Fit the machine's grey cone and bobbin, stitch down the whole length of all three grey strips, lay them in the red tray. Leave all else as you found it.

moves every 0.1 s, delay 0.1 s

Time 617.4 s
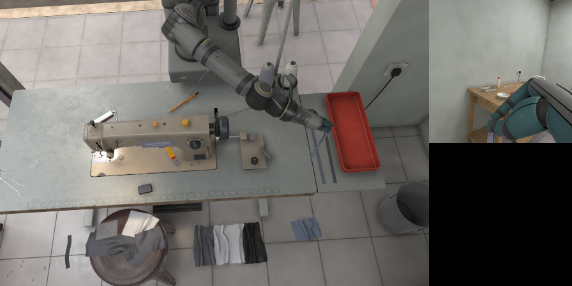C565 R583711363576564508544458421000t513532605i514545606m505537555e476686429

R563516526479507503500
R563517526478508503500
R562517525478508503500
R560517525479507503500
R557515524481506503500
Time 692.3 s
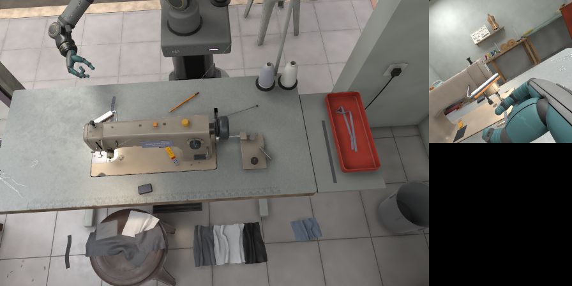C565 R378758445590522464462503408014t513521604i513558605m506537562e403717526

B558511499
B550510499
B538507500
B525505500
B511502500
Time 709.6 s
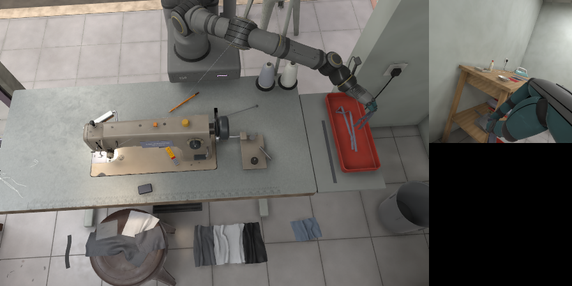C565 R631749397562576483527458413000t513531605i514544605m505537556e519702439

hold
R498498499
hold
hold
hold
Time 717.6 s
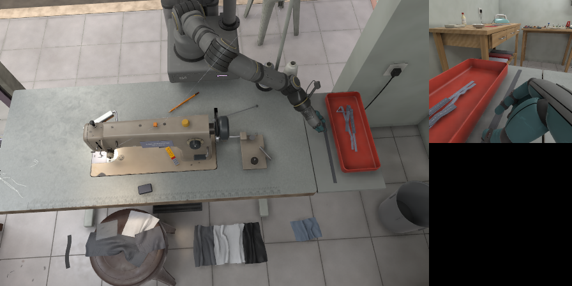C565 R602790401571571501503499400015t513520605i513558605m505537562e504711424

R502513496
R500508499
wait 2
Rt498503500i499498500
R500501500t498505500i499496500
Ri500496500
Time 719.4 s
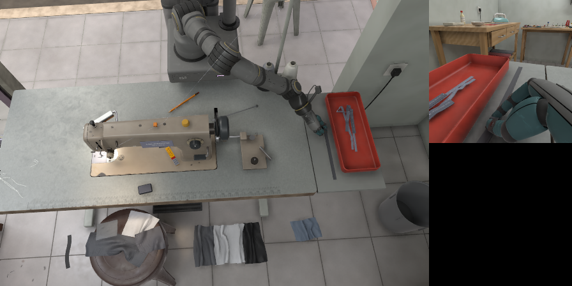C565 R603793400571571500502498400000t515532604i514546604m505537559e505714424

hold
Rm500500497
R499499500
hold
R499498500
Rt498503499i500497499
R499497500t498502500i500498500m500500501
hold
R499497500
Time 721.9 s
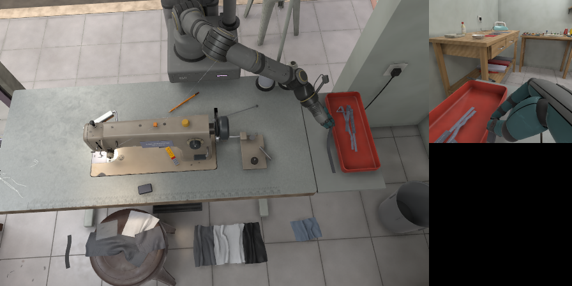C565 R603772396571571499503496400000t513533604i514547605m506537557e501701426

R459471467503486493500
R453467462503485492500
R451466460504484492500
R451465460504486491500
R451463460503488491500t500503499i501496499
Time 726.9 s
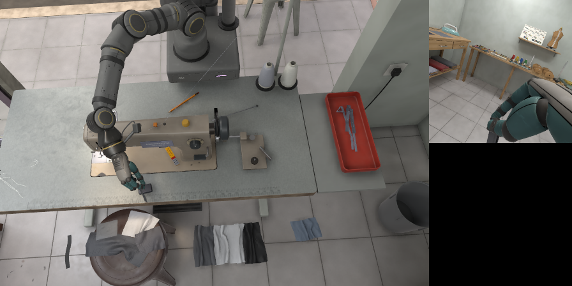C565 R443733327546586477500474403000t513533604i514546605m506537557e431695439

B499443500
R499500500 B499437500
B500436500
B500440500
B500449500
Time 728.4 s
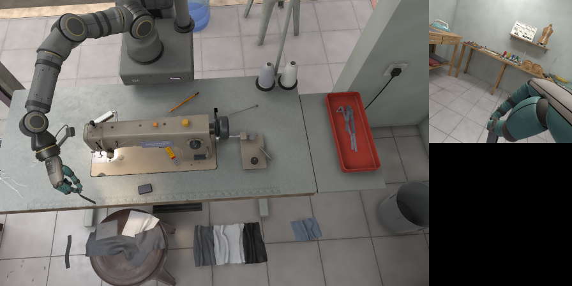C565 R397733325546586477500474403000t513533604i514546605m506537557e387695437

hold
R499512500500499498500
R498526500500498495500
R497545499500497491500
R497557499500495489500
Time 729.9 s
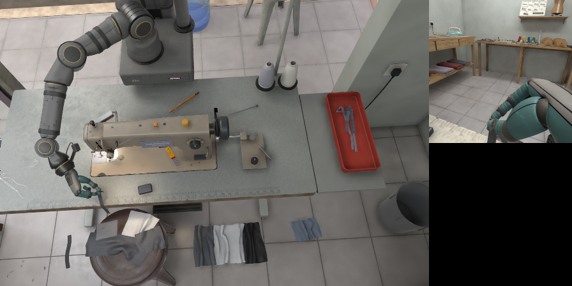C565 R395777339571570497503493400000t513533604i514546605m506537557e376719438

R498512538520500498500
R498511536520500498500
R498509530517500498500
R499507522513500498500
R499510509508500499500
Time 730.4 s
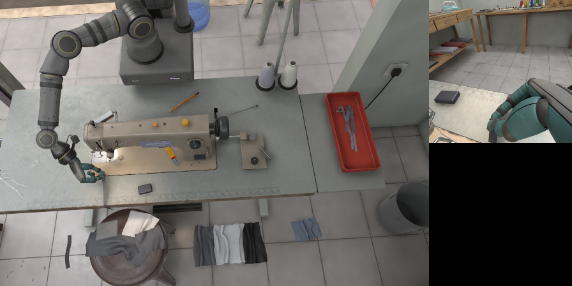C565 R394782353573567514503518402000t512533604i514546605m506537557e375713441

R500513497504500499500
R501517489501500498500
R501517487
R501516491501501497500
R500514498
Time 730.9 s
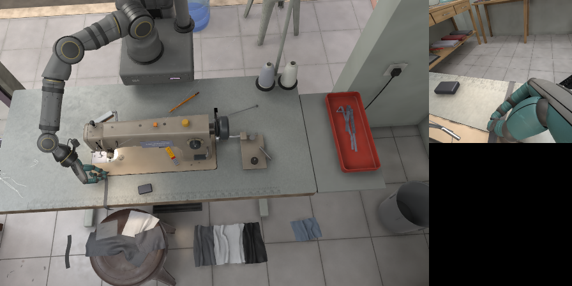C565 R394788353575564519503525403000t512533604i514546605m506537557e377720436

R500510507502501497500
R498506516502501498500
R498502520502501498500
R499500520502500498500
R500500514
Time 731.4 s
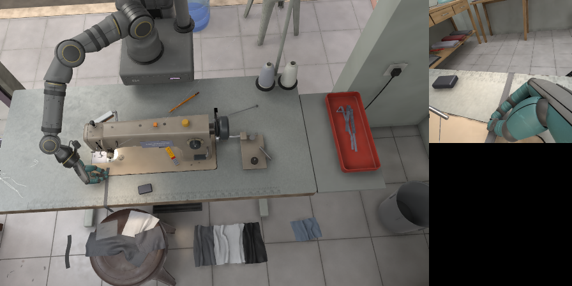C565 R394792357577561519503527404000t512533604i514546605m506537557e376720439

hold
hold
hold
hold
hold
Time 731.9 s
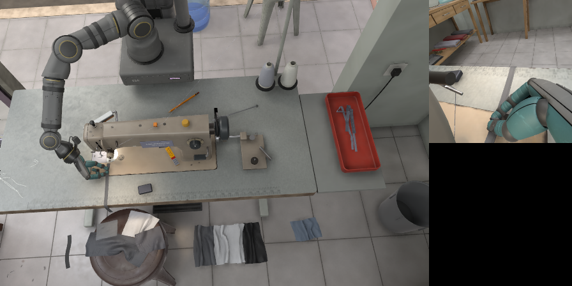C565 R394792360578559520504528404000t512533604i514546605m506537557e374719441

R501500504500499500500
R501500509500498500500
R501499513500497500500
R501499514
R500499514
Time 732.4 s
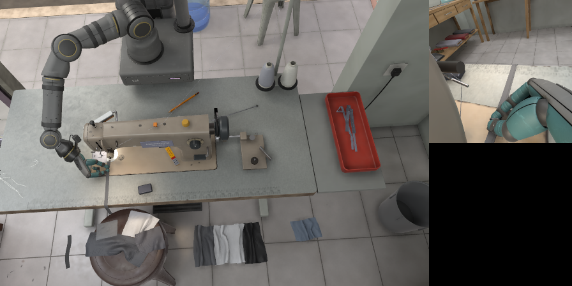C565 R394792362578559522505528404000t512533604i514546605m506537557e373718442

R500500513
R500500509
Re497500505
Rt500501500i500499499m500500502
Rt501496500i500503500
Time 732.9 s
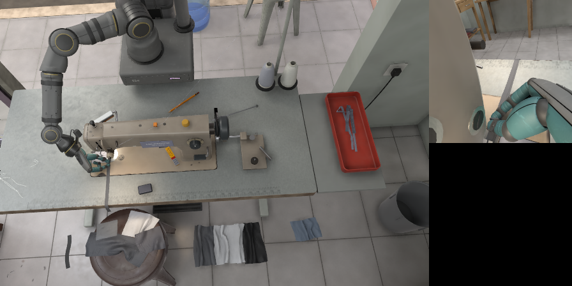C565 R394792367577559522506528404000t512533604i514546605m506537557e371715445

Rt500494500i499506500
Rt500493500i499506500m500500502
hold
Rt500498500m500500502
R500499499m500500502
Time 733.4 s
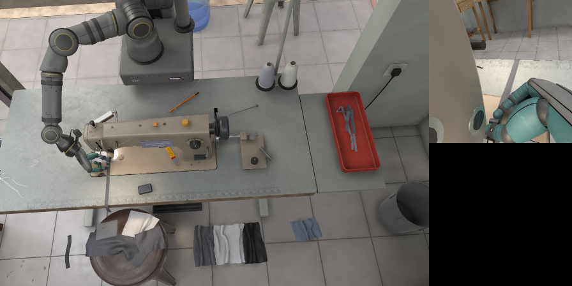C565 R394791367577559522506528404005t512527604i513551605m506537560e371716446

R500499497i500502501
R500499496
R500499496m500500501
R501499497
R501499497i500499500
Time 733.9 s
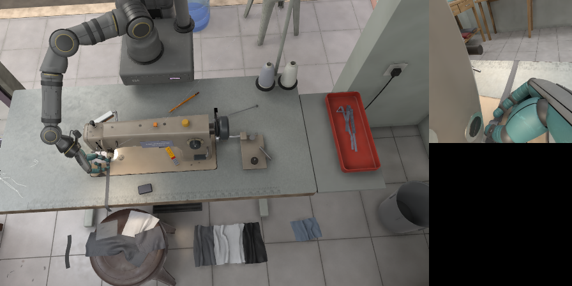C565 R394791366577559522506528404007t513526604i513553606m506537562e372716445

hold
hold
hold
hold
hold
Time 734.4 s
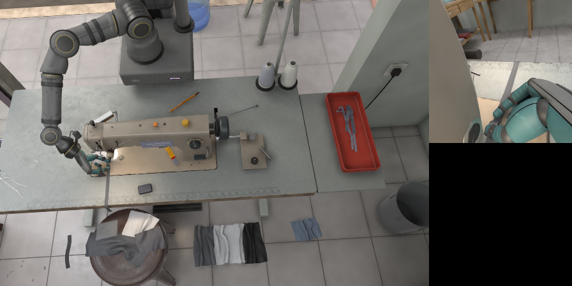C565 R394791366577559523506528404006t513526604i513552606m506537562e372716445

R495493501498500501500t500497501i499503500
R490487502496499502500t500494501i499506500
R479486504492498503500t500495500
R472490506489498504500
R470495506489498504500i500501500
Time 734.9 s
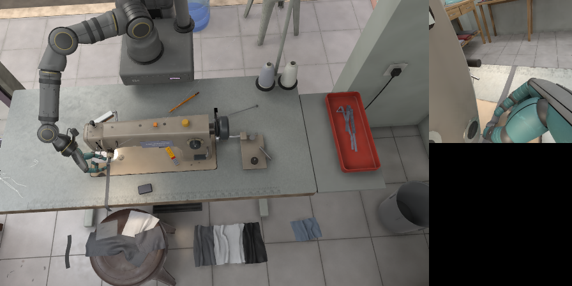C565 R391788366576562521507524403013t512522605i512557606m506537562e371715446

R476496505491498503500
R486498503
R494499501497499501500
R499500500
hold
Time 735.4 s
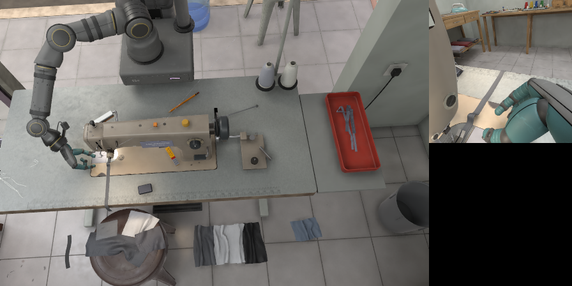C565 R382787368573567515508513401014t512521604i512558606m506537562e369716451

hold
R498499505500496498500
R495497511499492496500
R491495518497486494500
R488493523496483493500
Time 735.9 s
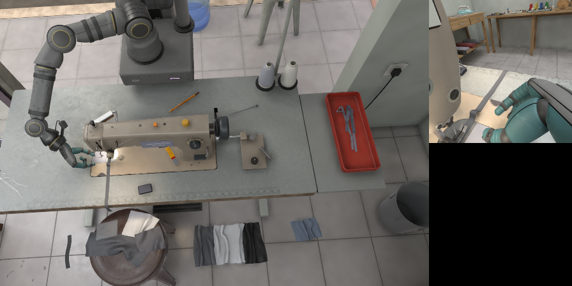C565 R381786370574565518514512402014t512521604i512558606m506537562e368717451

R486493528495480491500
R486492530496480490500
R490493531496489488500
R494493530498500487500
R499494527500511486500
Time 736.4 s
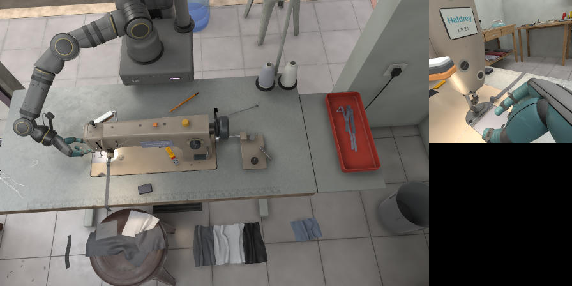C565 R376783382576556531537501407014t512521604i512558606m506537562e368725449

R502494522501517487500
R504496518502520488500
R504496516502521488500e490494546
R504497516502521488500e493497547
R504496516502521488500
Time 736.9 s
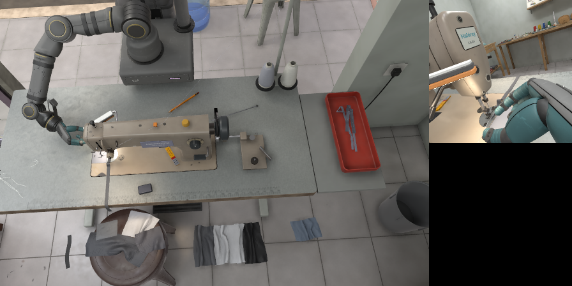C565 R377780391591540510513498401014t512521604i512558606m506537562e363722467

R505497517502521488500
R505497517502521488500
R506497517502520488500
R506496517502520488500
R511494518502520488500
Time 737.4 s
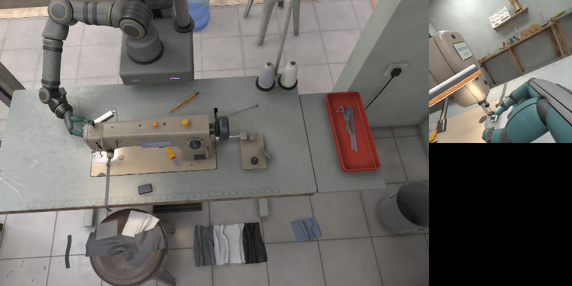C565 R379779397596524482481501402014t512521604i512558606m506537562e362722486

R518490519502520489500
R532483519502514492500
R543477517501508496500
R546481511
R541490505500501499500
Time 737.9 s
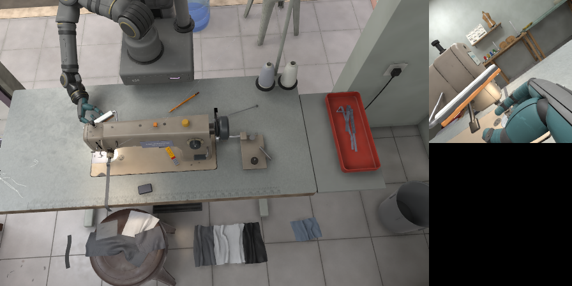C565 R391772404591513461460507408014t512521604i512558606m506537562e368719505

R529503498
R517512493
R508517489
R503519486i500502500
R502517484
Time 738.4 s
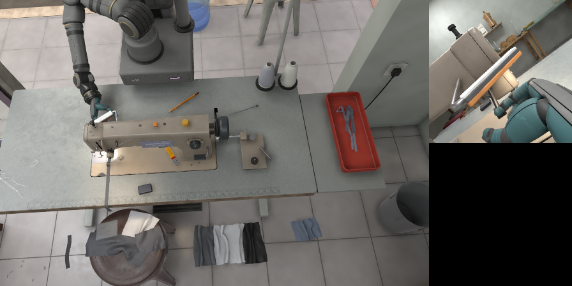C565 R401774403591512461460507409013t512521604i513556605m506537562e369722509

R501514484i500504500
R501509488
Ri499506500
hold
Ri499500500
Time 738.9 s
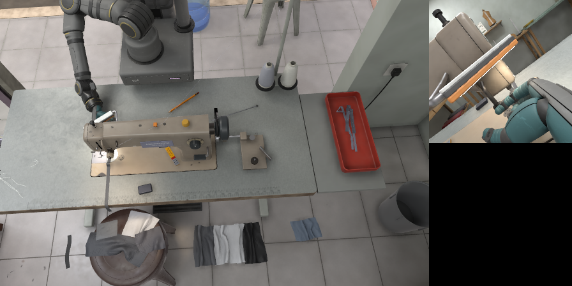C565 R401779399591512461460507409015t512521604i513559605m506537562e367728504

hold
R498500500
R489500502i500499500
R477499505
R461498508
R448495509
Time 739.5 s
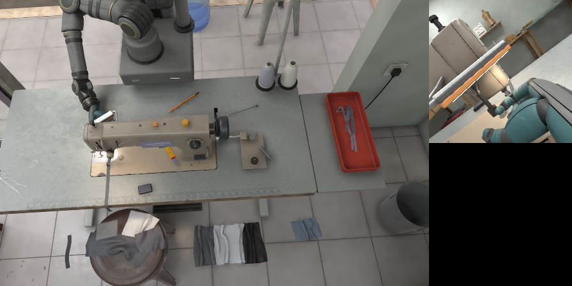C565 R396779400591512461460507409015t512521604i512559605m506537562e366727504

R440489507
R441482503500499501500
R457469497499495505500
R477459492499490510500
R501452488498487513500
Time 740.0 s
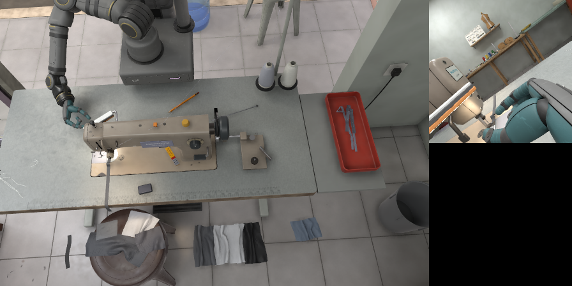C565 R374772402592515464463505407015t512521604i512559605m506537562e365719500

R517454488499486514500
R523463489499488511500
R519473492499491508500
R511485495499495505500
hold
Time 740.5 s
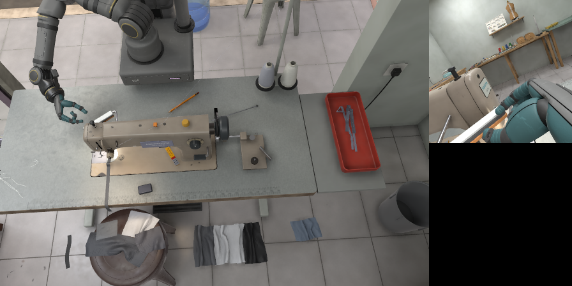C565 R380756398593530480479499402015t512521604i512559605m506537562e367704494

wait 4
R500500499
hold
hold
Re498510506
Re496523514
R500500499e496533521
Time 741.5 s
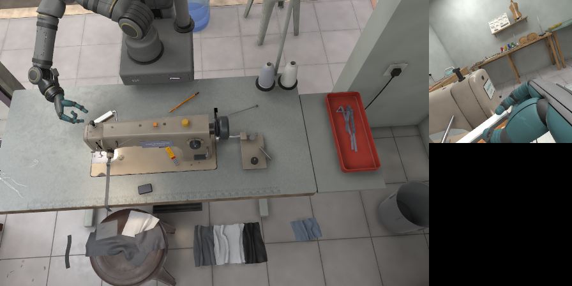C565 R380755398593531481480498402015t512521604i512559605m506537562e367703494

Re497536521
Re498540518
Re500541517
Re501533512
hold
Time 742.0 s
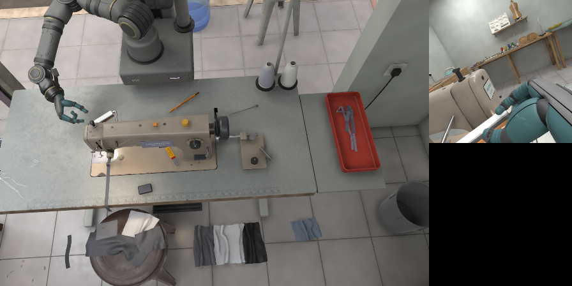C565 R380755398593531481480498402015t512521604i512559605m506537562e366718502

hold
hold
hold
B498501500
B491502500
B480505500
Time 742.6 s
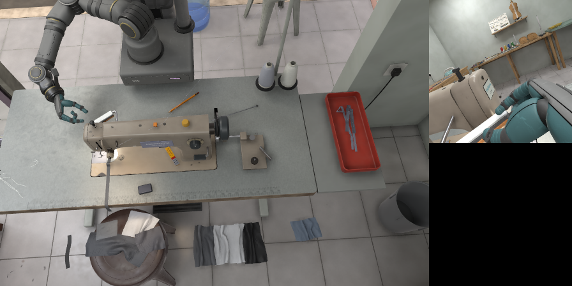C565 R380755398593531481480498402015t512521604i512559605m506537562e367723505

B467508499
B456512499
B447514499
B440516499
B435516499
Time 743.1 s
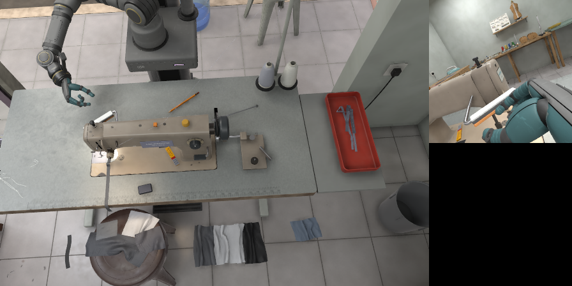C565 R384755418593531480480498402015t512521604i512559605m506537562e370723521

B431517499
B430518499
B432518499
B436517499
B441515499
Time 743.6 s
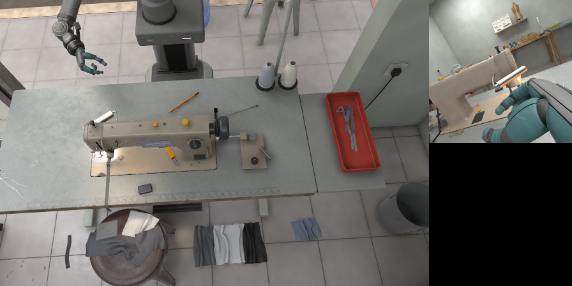C565 R391755453593531480479498402015t512521604i512559605m506537562e377723555

B449513499
B458510499
B469508500
B481505500
hold
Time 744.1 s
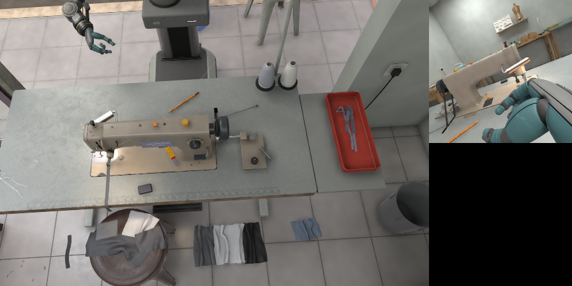C565 R396755475593531480479498402015t512521604i512559605m506537562e382723580

hold
hold
hold
hold
hold
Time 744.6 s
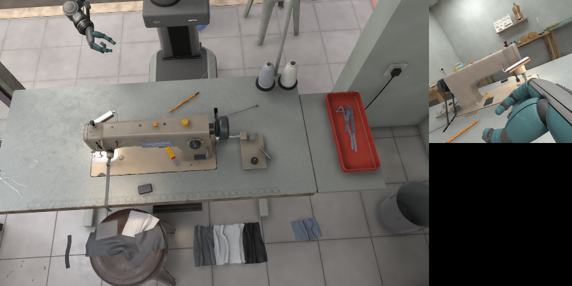C565 R396755476593531480479498402015t512521604i512559605m506537562e383723581

hold
R500501499
R500505499e500505500
R500511499e500511500
R501517499e500518500
R501522499e500522500
R500527500e500526500
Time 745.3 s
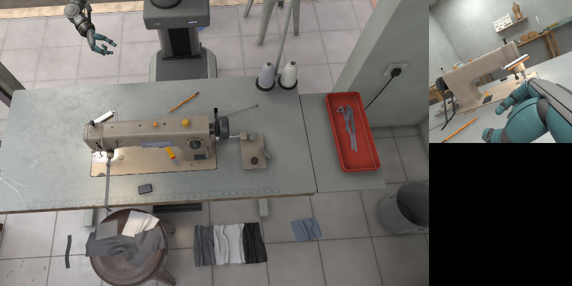C565 R396759475593531480479498402015t512521604i512559605m506537562e383726581

R500532500e500529500
R500532499e500530500
R501531499e500530500
R500530499e500529500
R500529499e500529500
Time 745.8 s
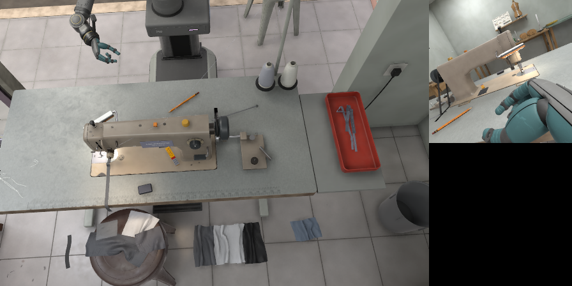C565 R396773476593531480479498402015t512521604i512559605m506537562e383740581

R500528499e500529500
R500527499e500528500
R500527500e500528500
R500526500e500527500
R501527500e500527500
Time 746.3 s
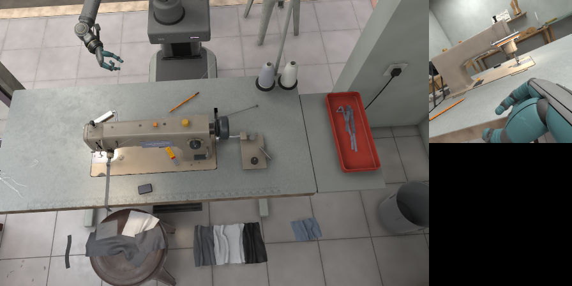C565 R396784476593531480479498402015t512521604i512559605m506537562e383750581

R501525499e500525500
R500525499e500524500
R500525499e500524500
R500524499e500525500
R500524499e500525500
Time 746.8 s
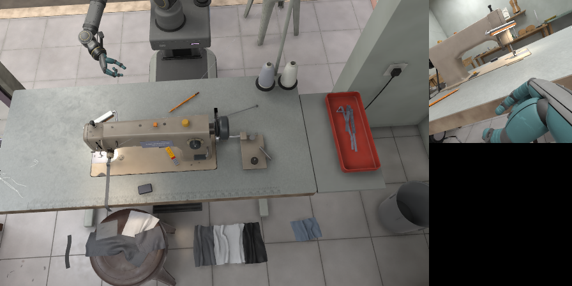C565 R396796475593531480479498402015t512521604i512559605m506537562e383763581

R500524499e500525500
R500525500e500525500
R501525500e500525500
R501524500e500524500
R500523499e500523500
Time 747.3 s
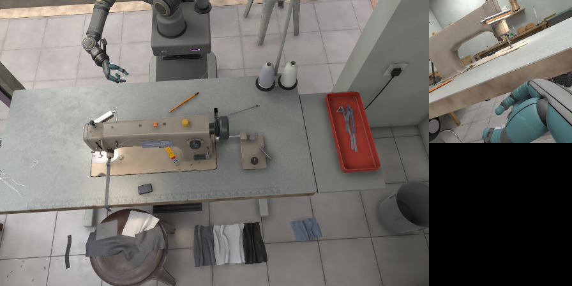C565 R396807476593531480479498402015t512521604i512559605m506537562e383774581

R500523499e500523500
R500522499e500523500
R500518499e501520500
R500513500e501516501
R500507500
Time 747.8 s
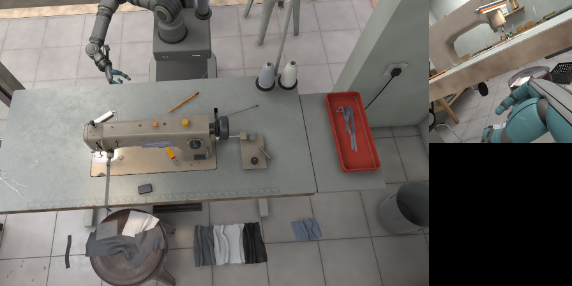C565 R396815475593531480479498402015t512521604i512559605m506537562e383782581

Re500505500
hold
hold
hold
hold
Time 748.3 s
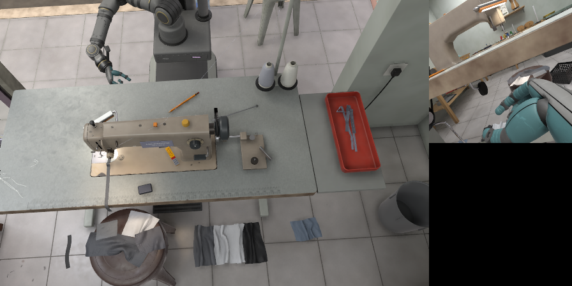C565 R396816476593531480479498402015t512521604i512559605m506537562e383784582

hold
R500502499
R500506499e500506500
R501512499e500512500
R501518499e500518500
R500523500e500522500
R500528500e500526500
